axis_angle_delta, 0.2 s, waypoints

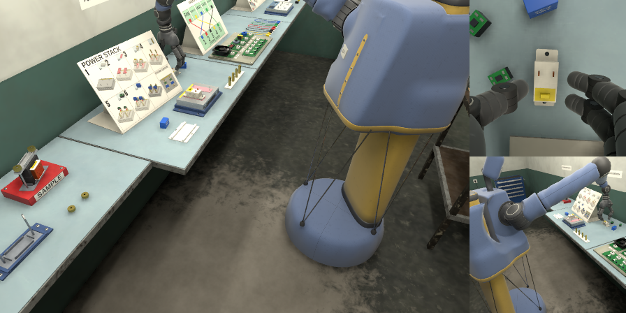R 880 -426 888, -7 -10 -99, -85 53 1, 45, tips 0 -34 177, 15 33 178, -15 33 178. Base. Camera 753 1184 1579, -10 -77 -63, -99 11 3

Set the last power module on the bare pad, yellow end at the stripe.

position: 0.1 0.0 -0.4; gripper: 4.5; thumb: 0.0 0.0 0.0; index: 0.0 0.0 0.0; middle: 0.0 0.0 0.0
base: 0.0 0.0 0.0
